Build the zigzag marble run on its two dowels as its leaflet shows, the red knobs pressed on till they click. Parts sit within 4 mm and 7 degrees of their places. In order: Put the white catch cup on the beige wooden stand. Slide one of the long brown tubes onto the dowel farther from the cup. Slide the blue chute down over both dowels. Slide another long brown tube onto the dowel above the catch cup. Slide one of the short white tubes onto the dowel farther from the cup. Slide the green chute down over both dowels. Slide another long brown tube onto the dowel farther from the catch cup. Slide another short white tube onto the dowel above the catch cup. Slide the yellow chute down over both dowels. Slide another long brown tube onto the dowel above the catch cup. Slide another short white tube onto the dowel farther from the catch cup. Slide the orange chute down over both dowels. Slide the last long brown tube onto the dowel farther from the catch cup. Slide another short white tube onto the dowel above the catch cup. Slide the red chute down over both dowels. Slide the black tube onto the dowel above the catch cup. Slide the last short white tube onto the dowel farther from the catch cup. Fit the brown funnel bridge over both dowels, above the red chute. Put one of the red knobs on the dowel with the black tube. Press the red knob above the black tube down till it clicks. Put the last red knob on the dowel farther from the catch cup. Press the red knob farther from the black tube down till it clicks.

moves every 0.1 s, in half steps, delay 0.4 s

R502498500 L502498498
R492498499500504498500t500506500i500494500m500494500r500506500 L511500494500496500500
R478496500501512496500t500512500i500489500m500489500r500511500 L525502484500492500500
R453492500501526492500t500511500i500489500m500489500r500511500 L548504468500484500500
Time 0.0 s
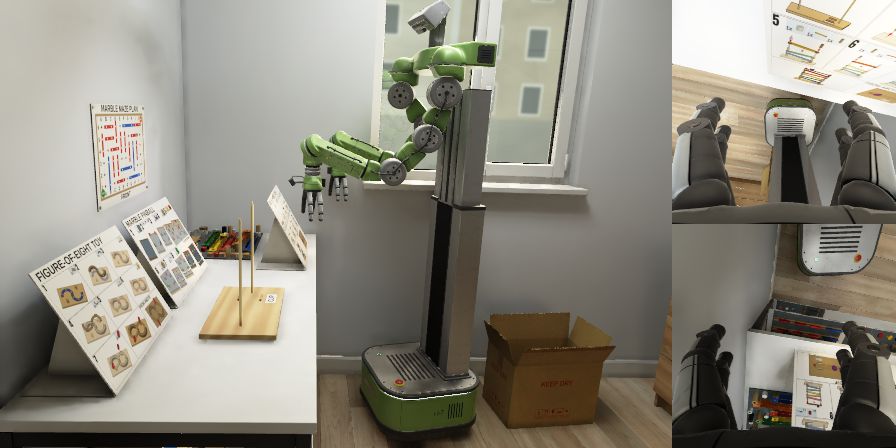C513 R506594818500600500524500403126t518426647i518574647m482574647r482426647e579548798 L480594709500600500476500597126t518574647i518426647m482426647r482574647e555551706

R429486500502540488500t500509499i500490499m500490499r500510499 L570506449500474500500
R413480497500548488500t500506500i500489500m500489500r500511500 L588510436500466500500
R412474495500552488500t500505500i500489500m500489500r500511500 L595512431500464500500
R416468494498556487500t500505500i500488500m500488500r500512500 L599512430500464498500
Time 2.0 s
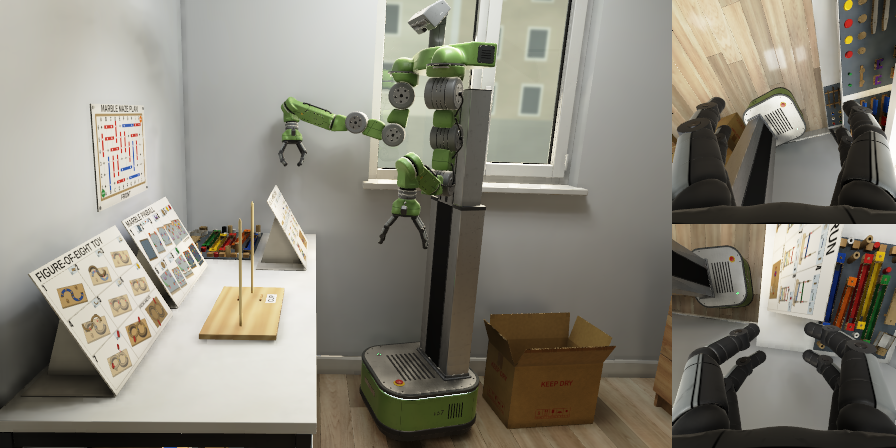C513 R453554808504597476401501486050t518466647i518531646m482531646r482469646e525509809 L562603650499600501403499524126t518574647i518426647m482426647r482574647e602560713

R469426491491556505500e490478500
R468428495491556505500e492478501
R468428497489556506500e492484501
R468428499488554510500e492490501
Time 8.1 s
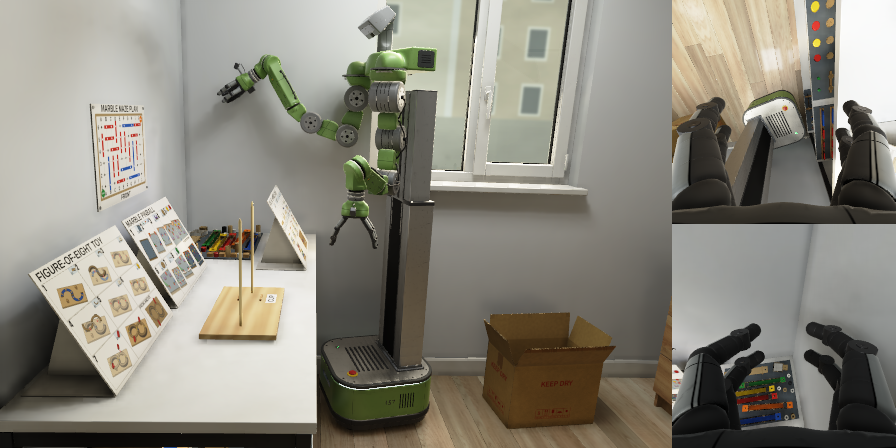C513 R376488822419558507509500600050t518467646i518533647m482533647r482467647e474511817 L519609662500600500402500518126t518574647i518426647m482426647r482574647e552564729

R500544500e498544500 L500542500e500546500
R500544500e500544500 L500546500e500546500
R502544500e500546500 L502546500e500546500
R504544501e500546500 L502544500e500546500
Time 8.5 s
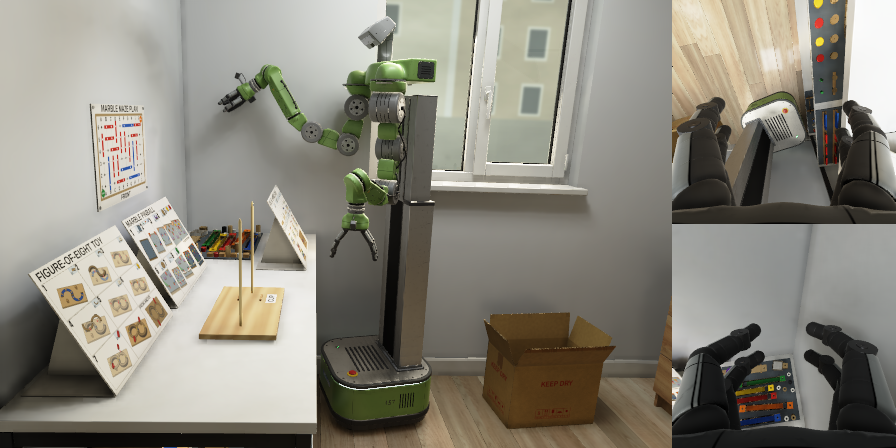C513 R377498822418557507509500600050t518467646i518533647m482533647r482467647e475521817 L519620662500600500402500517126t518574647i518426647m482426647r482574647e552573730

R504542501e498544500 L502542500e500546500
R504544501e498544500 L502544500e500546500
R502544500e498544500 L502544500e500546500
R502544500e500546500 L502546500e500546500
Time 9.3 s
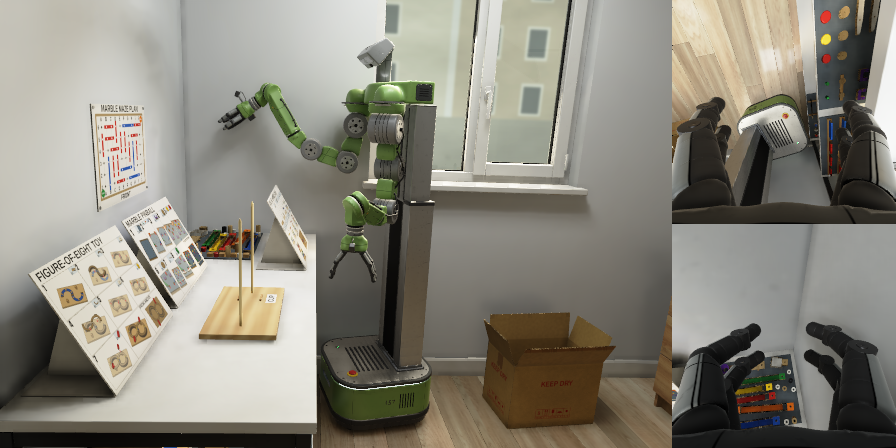C513 R376517822418557507509500600050t518467646i518533647m482533647r482467647e475541817 L519639662500600500402500518126t518574647i518426647m482426647r482574647e552593730

R502514500e496518499 L502516500e498524498
hold
L502500500
hold
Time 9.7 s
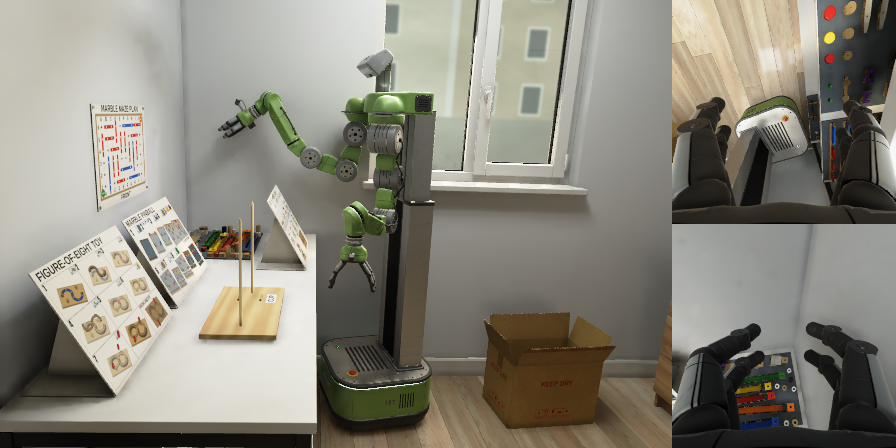C513 R376526822418557507509500600050t518467646i518533647m482533647r482467647e475550817 L519648662500600500402500517126t518574647i518426647m482426647r482574647e552602729

hold
hold
R496516499
R488536496500502498500
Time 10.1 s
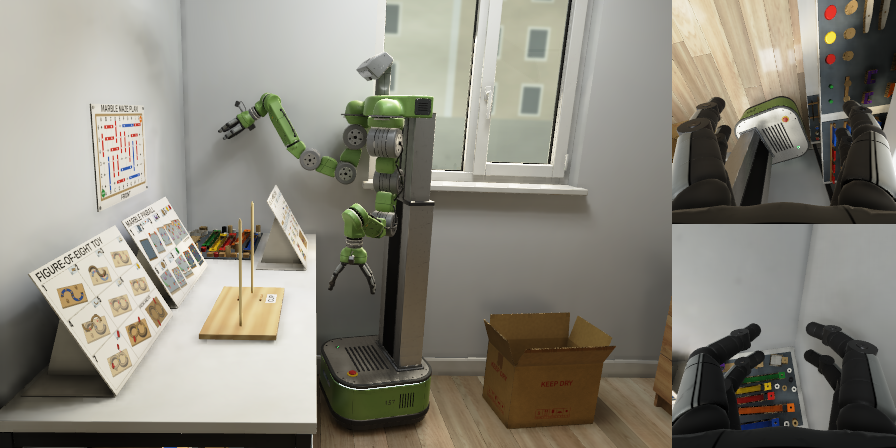C513 R376527822418557507509500600050t518467646i518533647m482533647r482467647e474552817 L519649662500600500402500517126t518574647i518426647m482426647r482574647e552605729

R479564492
R471588491500500498500
R467606492500496498500
R464610494500490500500
R466612496500486500500
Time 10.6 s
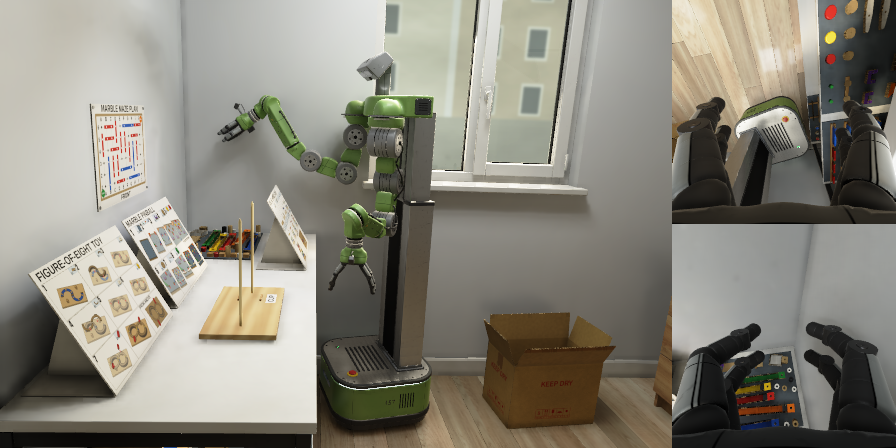C513 R375531821419558508509500600050t518467646i518533647m482533647r482467647e474554817 L519649662500600500402500518126t518574647i518426647m482426647r482574647e552605729

R468614499500486500500
R467614501498486500500
R467612503498488500500
R466614507500490500500
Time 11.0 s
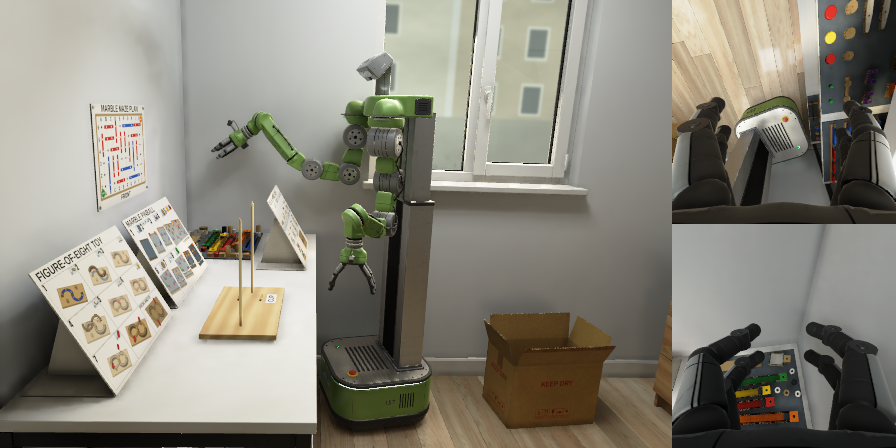C513 R368552819420559505506500600050t518467646i518533647m482533647r482467647e477565816 L519649662500600500402500518126t518574647i518426647m482426647r482574647e552605729

R464614508
R464612508499502504500
R466610510499508504500
R466606510501514504500
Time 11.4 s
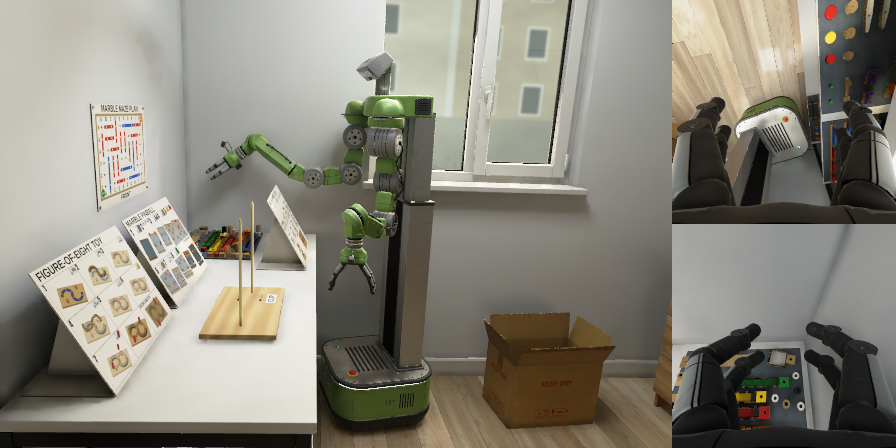C513 R360576819420560497497500600050t518467646i518533647m482533647r482467647e479574818 L519649662500600500402500517126t518574647i518426647m482426647r482574647e552605729

R468596511501518504500
R476572508499516506500
R487544506499512504500
R495520503502508502500
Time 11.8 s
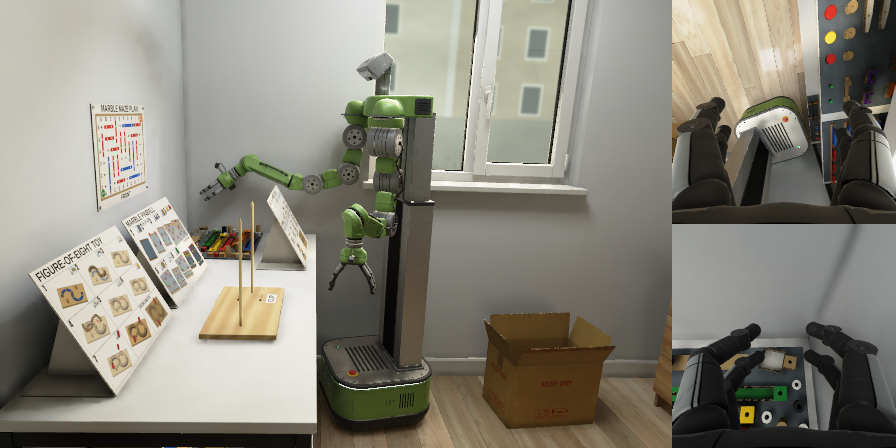C513 R352600821420560497497500600050t518467646i518533647m482533647r482467647e478580819 L519649662500600500402500518126t518574647i518426647m482426647r482574647e552605729

R498506502
R500500500500502502500
hold
hold
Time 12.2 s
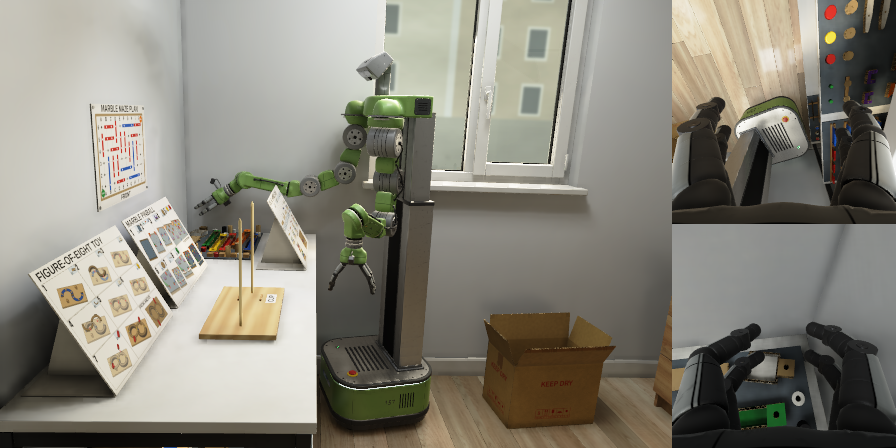C513 R347617823419558506508500600050t518467646i518533647m482533647r482467647e475583818 L519649662500600500402500518126t518574647i518426647m482426647r482574647e552605729

hold
hold
hold
R500498502
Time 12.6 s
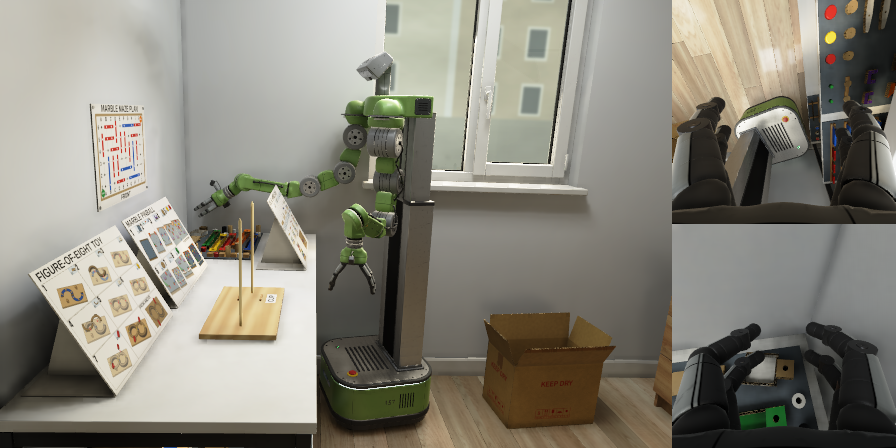C513 R346618823418557508510500600050t518467646i518533647m482533647r482467647e475583817 L519649662500600500402500518126t518574647i518426647m482426647r482574647e552605729

hold
hold
R502498500
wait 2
R502508500
R502520498
R504536499
R504548499
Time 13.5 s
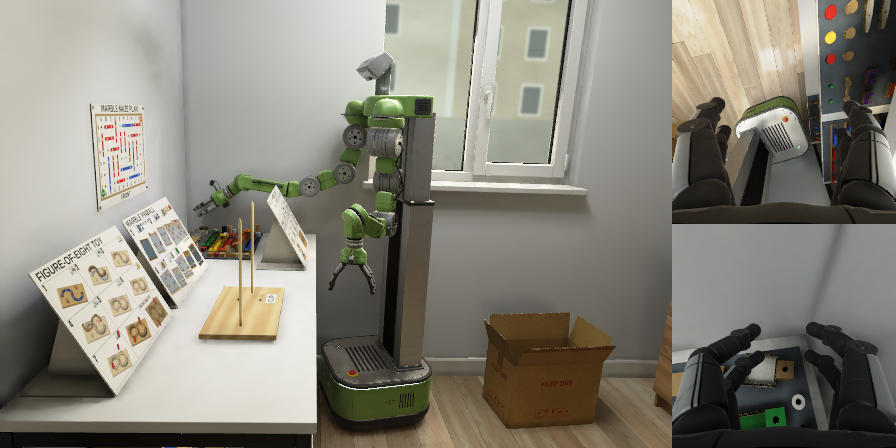C513 R346618824418557508510500600050t518467646i518533647m482533647r482467647e474583817 L519649662500600500402500518126t518574647i518426647m482426647r482574647e552605729

R504554499
R502552498
R502544498
R504536501
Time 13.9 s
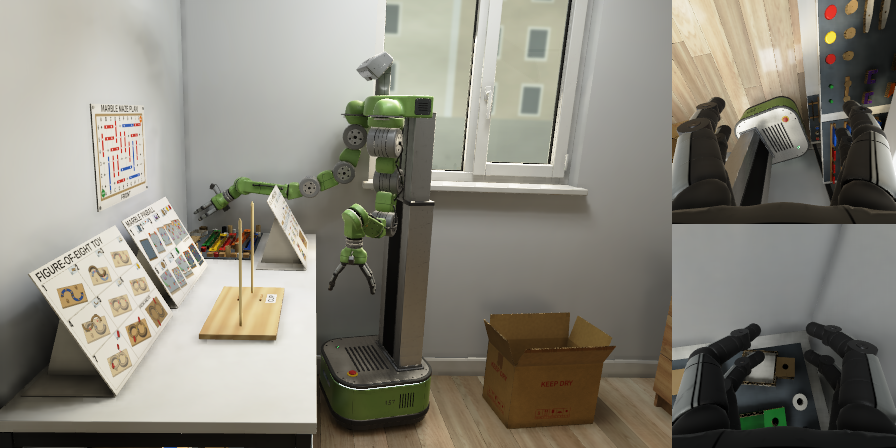C513 R346623823419557508510500600050t518467646i518533647m482533647r482467647e474584817 L519649662500600500402500518126t518574647i518426647m482426647r482574647e552605729

R502520500
R502510500
R502502500
hold
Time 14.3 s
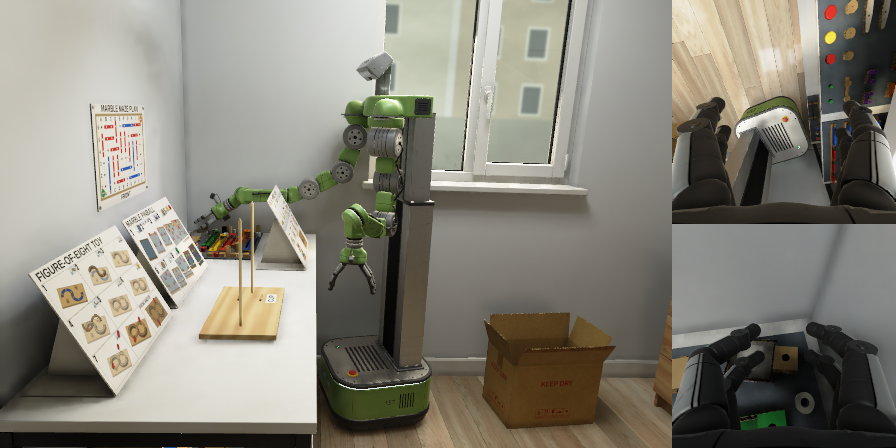C513 R346634823418557508510500600050t518467646i518533647m482533647r482467647e474586817 L519649662500600500402500518126t518574647i518426647m482426647r482574647e552605729

R502498500
hold
Rm500490500r500510500
Rm500488500r500512500
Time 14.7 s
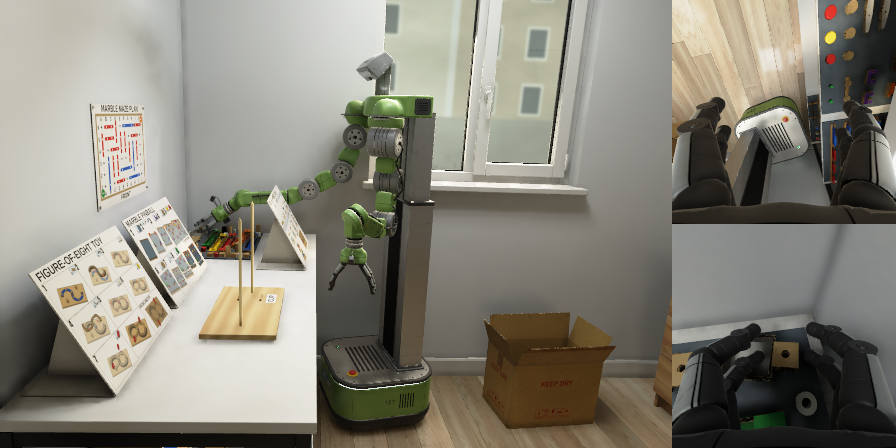C513 R346636823418557508510500600050t518467646i518533647m482533647r482467647e473586817 L519649662500600500402500518126t518574647i518426647m482426647r482574647e552605729

Rm500488500r500512500
Rm500492500r500508500
Rm500490499r500509499
Rm500487498r500513498
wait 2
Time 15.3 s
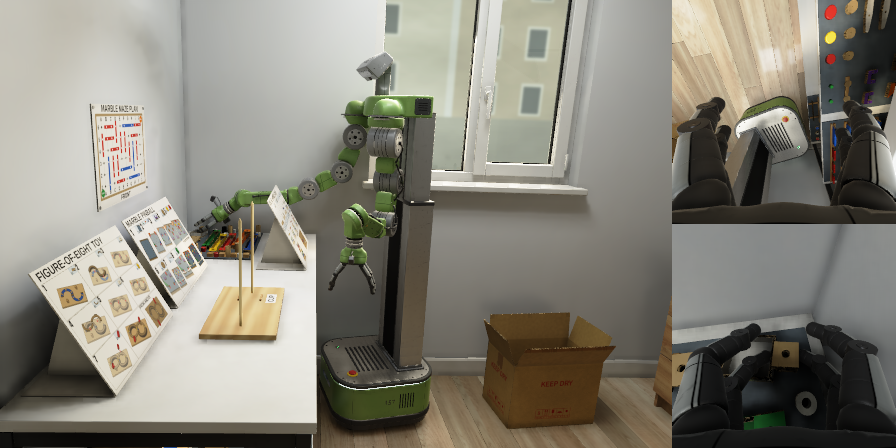C513 R346636823418557508510500600050t518467646i518533647m482523647r482477647e473586817 L519649662500600500402500518126t518574647i518426647m482426647r482574647e552605729

Rr500513497
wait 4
R502502500
hold
hold
R502490502
R502476500
R502452498500498500500
R503432494500494500500
R506414489500486500500
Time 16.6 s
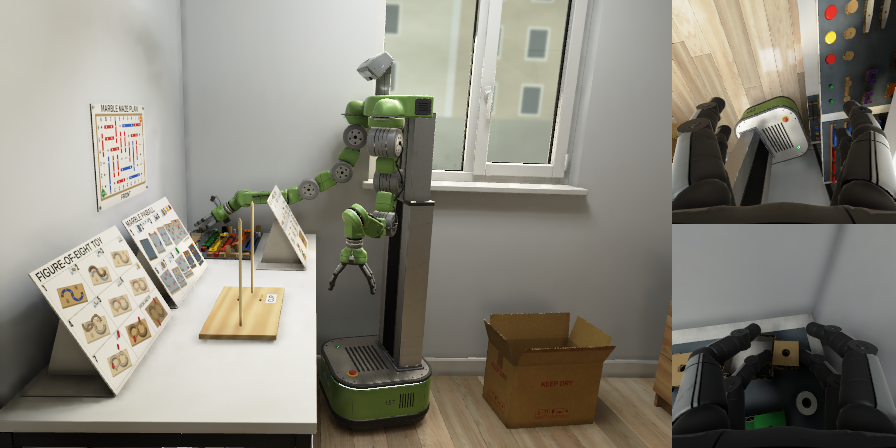C513 R346636823418557508510500600050t518467646i518533647m482523649r482478649e473586817 L519649662500600500402500518126t518574647i518426647m482426647r482574647e552605729

R513402482500478500500
R523392473500472500500e511490508
R530384468500472500500e511488506
R536382466500478500500
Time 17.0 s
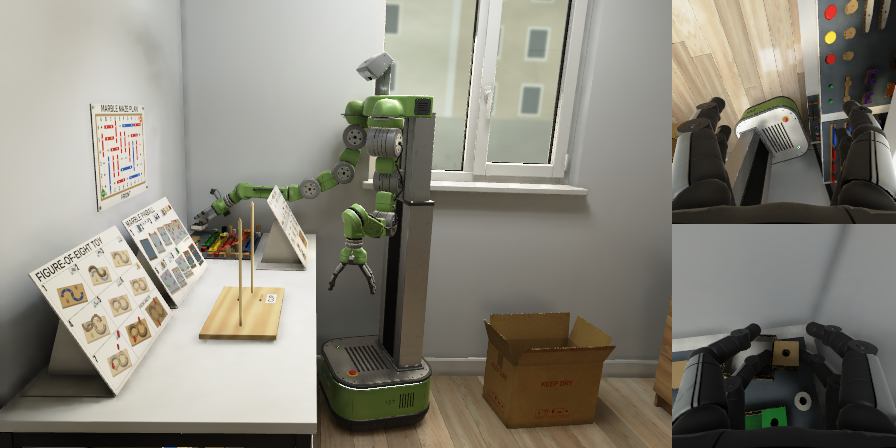C513 R347626822418557505507500600050t518467646i518533647m482523649r482478649e475585817 L519649662500600500402500518126t518574647i518426647m482426647r482574647e552605729

R542378467498486500500
R548378469
R548376478500502498500
R548376490500510498500
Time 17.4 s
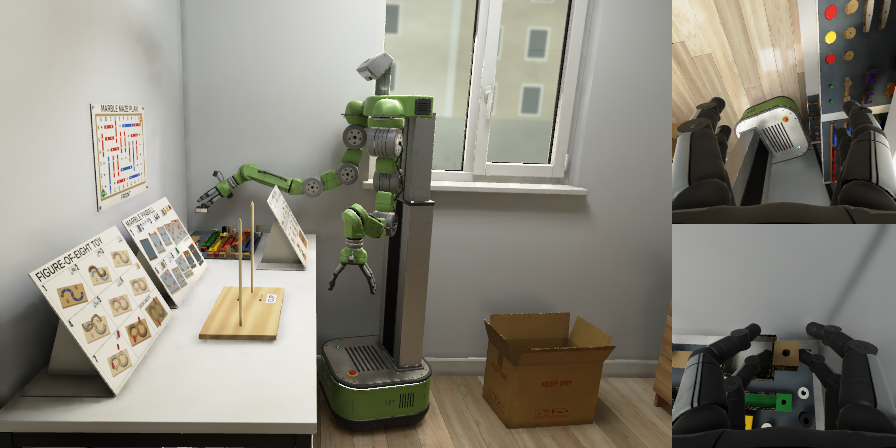C513 R352603816418557491488499599050t518467646i518533647m482523649r482478649e478583819 L519649662500600500402500517126t518574647i518426647m482426647r482574647e552605729

R549376500500514500500
R551384511500518500500
R550394516500520498500
R540422515498516498500
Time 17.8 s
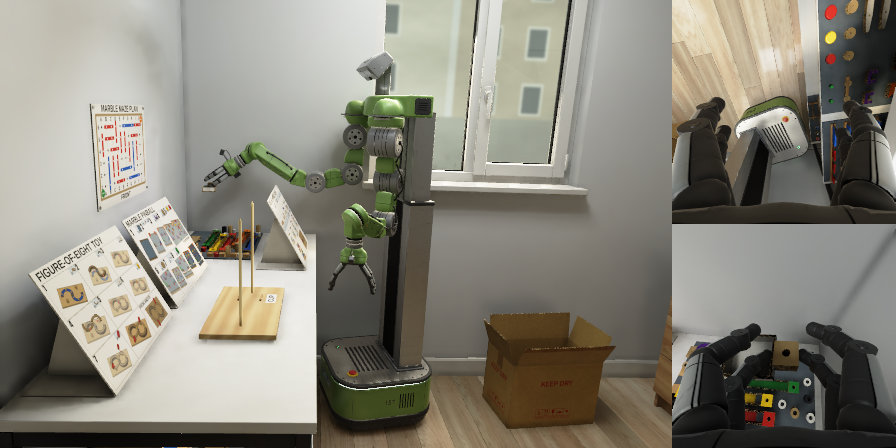C513 R361578811419557489486500599050t518467646i518533647m482523649r482478649e481578817 L519649662500600500402500518126t518574647i518426647m482426647r482574647e552605729

R529452511498512498500
R515476507
R508488503500504500500
hold
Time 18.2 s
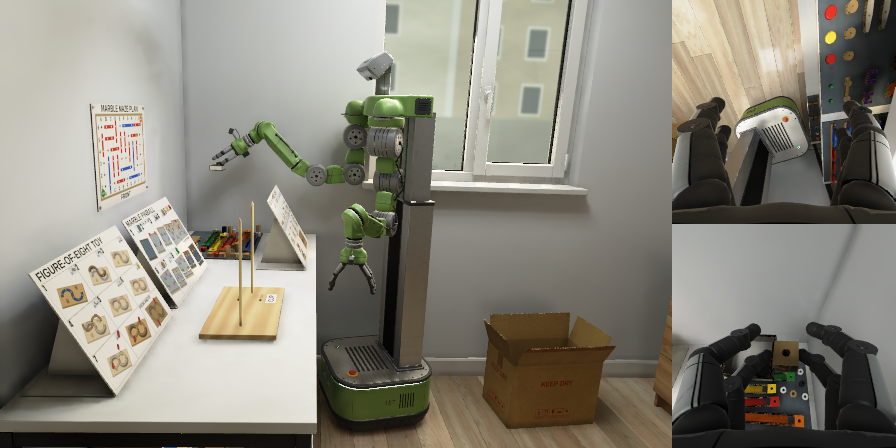C513 R371555813418557499498500600050t518467646i518533647m482523649r482478649e482570815 L519649662500600500402500518126t518574647i518426647m482426647r482574647e552605729

hold
hold
R502498500 B501502501
B502508503
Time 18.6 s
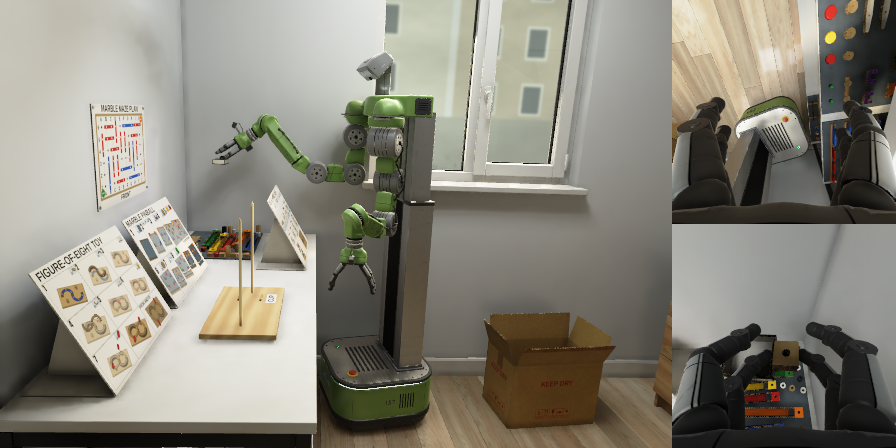C513 R374550814418558502503500600050t518467646i518533647m482523649r482478649e482567815 L519649662500600500402500518126t518574647i518426647m482426647r482574647e552605729

B504518507
B505528511
B506538515
B507546519
B509553521
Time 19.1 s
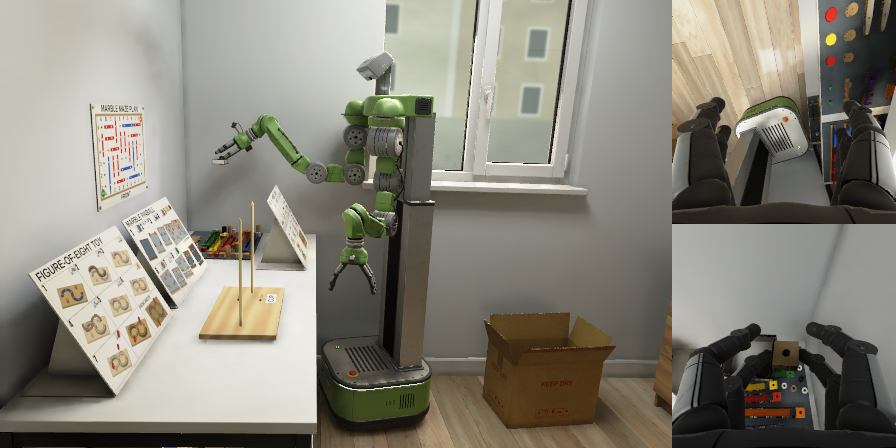C513 R374551812418558502502501600050t518467646i518533647m482523649r482478649e481567813 L520649660500600499401500517126t518574647i518426647m482426647r482574647e552605728

B510558523
B510562525
B510565526
B511567526
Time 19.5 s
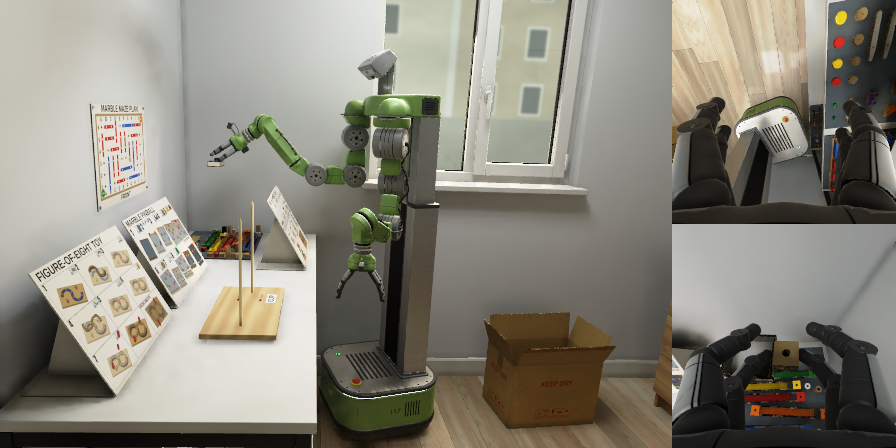C513 R374550785418558498498500600050t518467646i518533647m482523649r482478649e481567795 L527649641500600500401500512126t518574647i518426647m482426647r482574647e555605713

B511566526
B510564526
B509560525
B509555522
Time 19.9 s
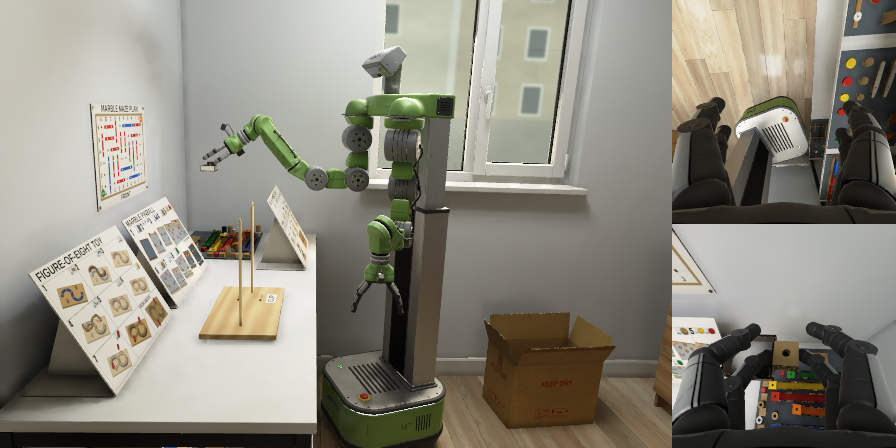C513 R376551745419558492490500600050t518467646i518533647m482523649r482478649e482567764 L539649613500600500400500505126t518574647i518426647m482426647r482574647e562605687

B508549520
B507542517
B506533513
B504523509
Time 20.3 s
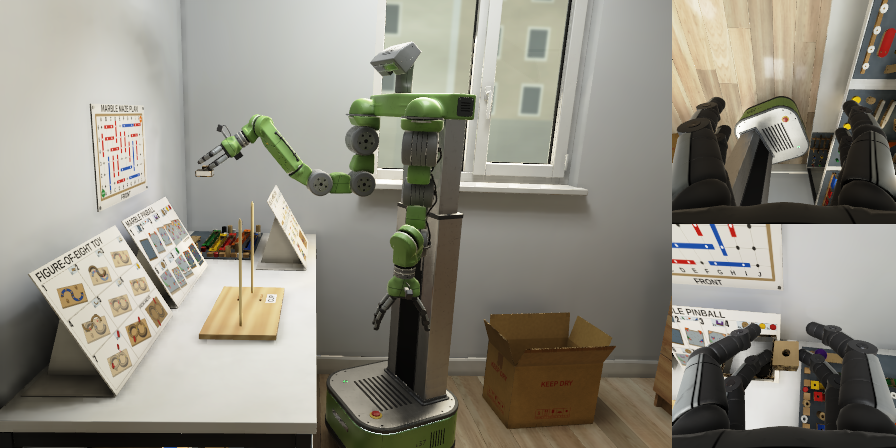C513 R381550704419558486483500599050t518467646i518533647m482523649r482478649e486567731 L554649585500600500400500497126t518574647i518426647m482426647r482574647e571605660

B502514506
B502507504
B505507510
B509513523
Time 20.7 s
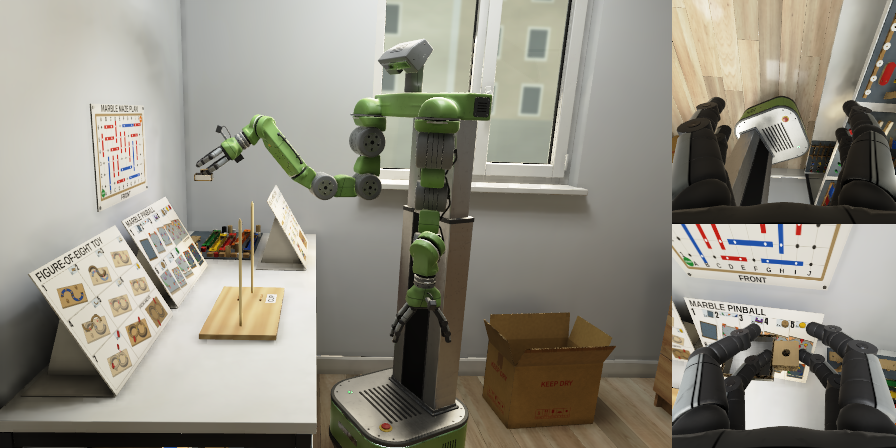C513 R386550680420558483479500598050t518467646i518533647m482523649r482478649e489567709 L564649568500600500400500493126t518574647i518426647m482426647r482574647e578605643

B515523538
B520532550
B524540561
R504498489502500501500 B526545569
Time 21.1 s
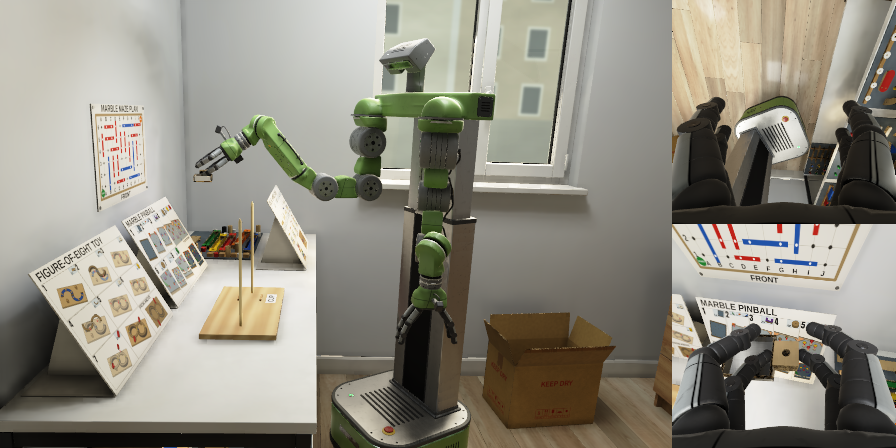C513 R386550673421558480476501597050t518467646i518533647m482523649r482478649e490567703 L567648565500600499400500490126t518574647i518426647m482426647r482574647e580605639

B528549574
B529549576
B528549576
B527547573
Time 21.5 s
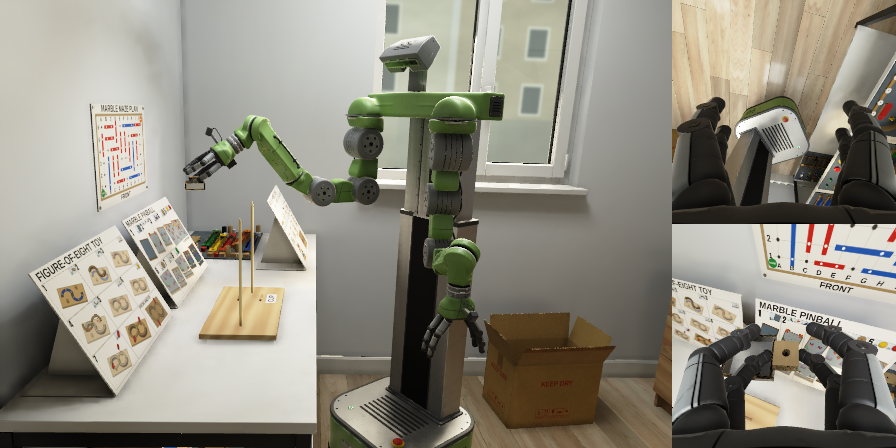C513 R390551626425558468461500592050t518467646i518533647m482523649r482478649e488567677 L585649548500600500403500475126t518574647i518426647m482426647r482574647e585605625

B525543567
B522537558
B518530547
B514521534
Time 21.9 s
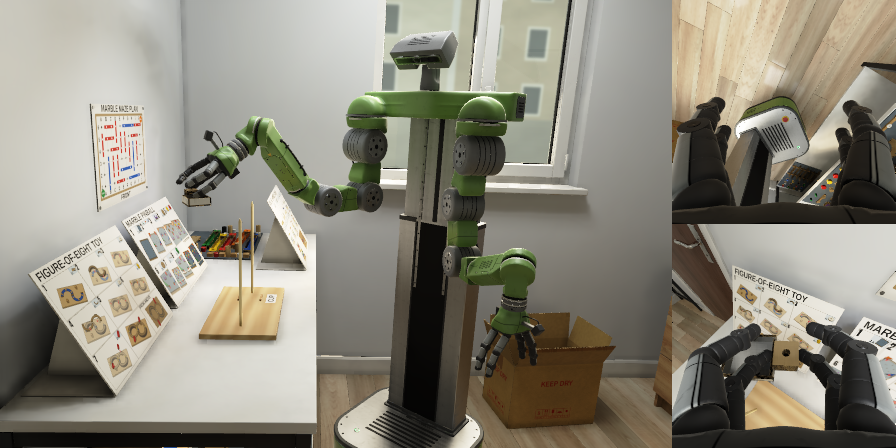C513 R407550563434558452442500581050t518467646i518533647m482523649r482478649e491567635 L615649531500600500411500454126t518574647i518426647m482426647r482574647e598605606

R495498511 B508512520
hold
hold
hold
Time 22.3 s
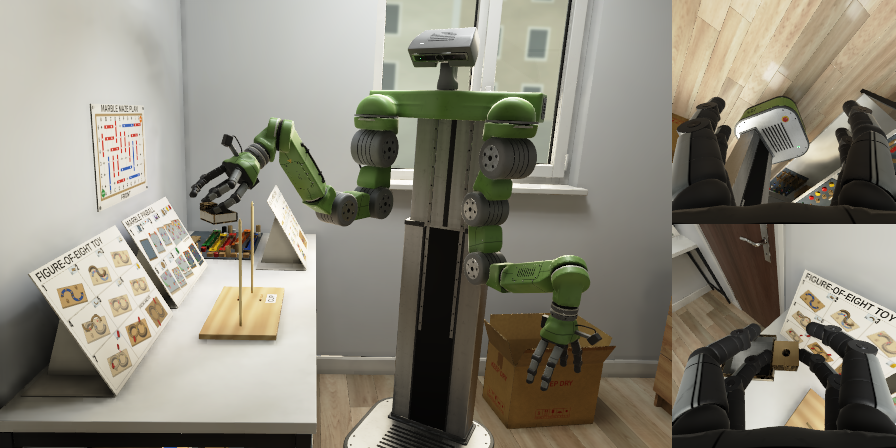C513 R429550521442558443430499571050t518467646i518533647m482523649r482478649e501567603 L639650522500600500420500441126t518574647i518426647m482426647r482574647e611605593

hold
hold
hold
hold
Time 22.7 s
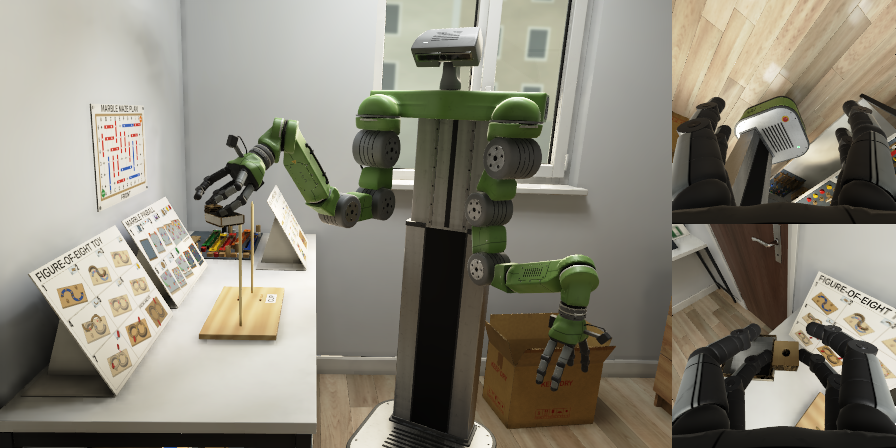C513 R431550517443557441428500569050t518467646i518533647m482523649r482478649e503567597 L641649522500600500421500439126t518574647i518426647m482426647r482574647e614605591

hold
hold
E495499
E475497
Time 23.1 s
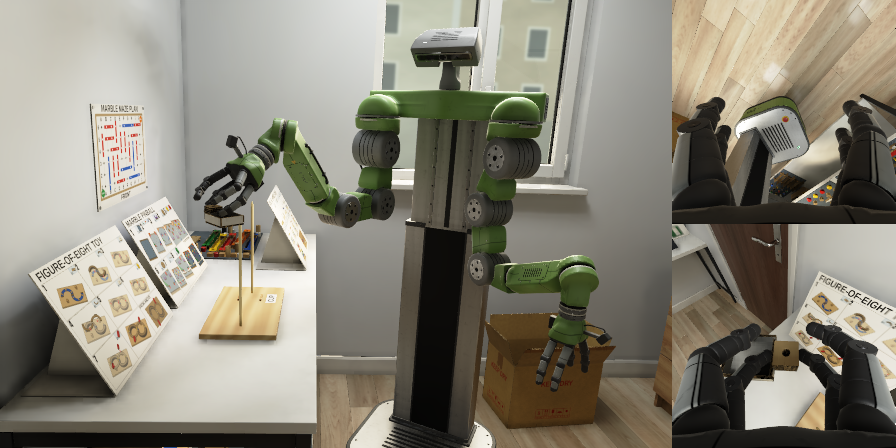C513 R432550516443558441428500569050t518467646i518533647m482523649r482478649e503567597 L642649521500600500421500439126t518574647i518426647m482426647r482574647e614605591

E443494
E408491
E381488
E370486
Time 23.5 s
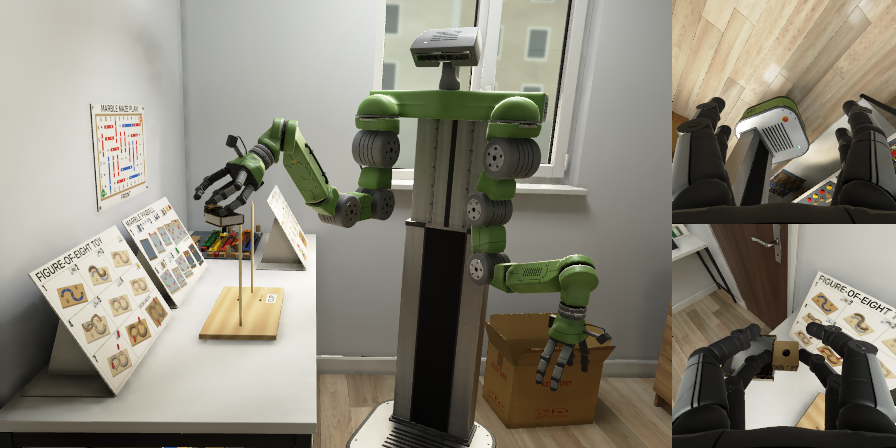C513 R431550517443557441428500569050t518467646i518533647m482523649r482478649e503567597 L641649522500600500421500439126t518574647i518426647m482426647r482574647e614605591

E375487
E398489
E433493
hold
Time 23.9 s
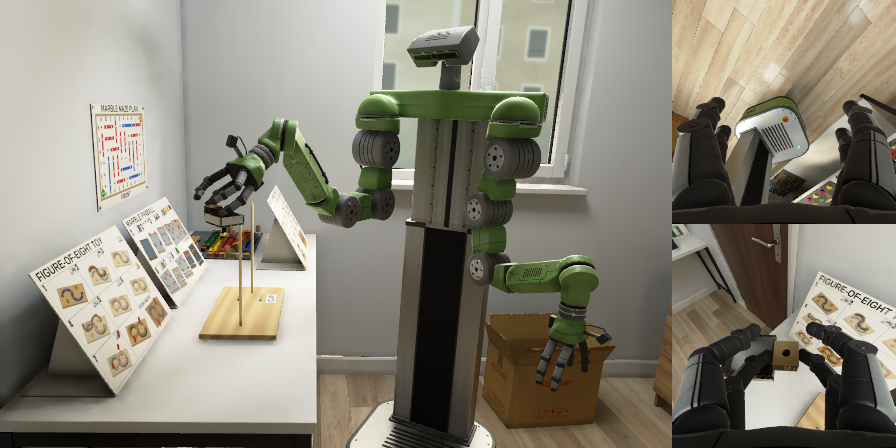C513 R431550516443557441428500569050t518467646i518533647m482523649r482478649e503567597 L641649521500600500421500439126t518574647i518426647m482426647r482574647e614605591

hold
hold
hold
hold
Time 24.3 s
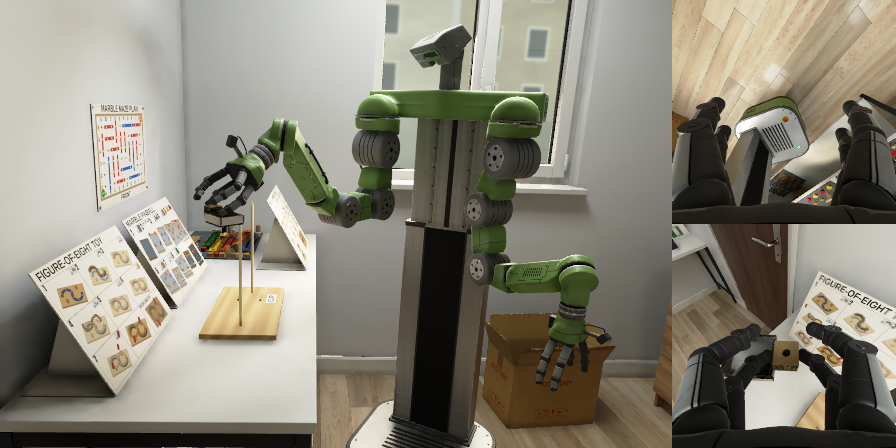C513 R431550516443557441428500569050t518467646i518533647m482523649r482478649e503567597 L641649522500600500421500439126t518574647i518426647m482426647r482574647e614605591

hold
R501498518500504500500
R499500542500506500500
R496500574500512500500
R493498600500516500500
R492494616500518500500e515522545
